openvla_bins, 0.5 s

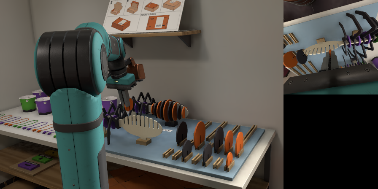R -62 35 1186, 19 89 42, -84 -7 54, 4. Camera 475, -6 -97 -22

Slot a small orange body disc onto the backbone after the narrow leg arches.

120 143 141 128 128 128 1
